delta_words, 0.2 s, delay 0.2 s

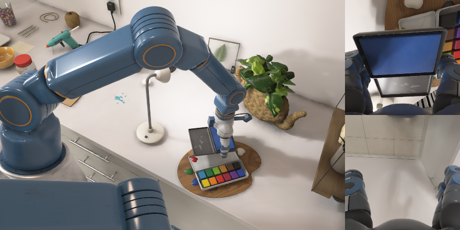R -38 566 137, 0 100 0, 50 0 87, 115, tips 0 -72 116, 15 70 117, -15 70 117. L 166 783 579, 0 100 0, 13 0 -99, 105, tips 0 64 118, 15 -64 119, -15 -63 119. Camera 862, 1 76 65, 100 -1 0

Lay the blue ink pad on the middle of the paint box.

R right 0 L right 18 down 2 near 67 ccw 8 close 15t500480503i500516503m500515503
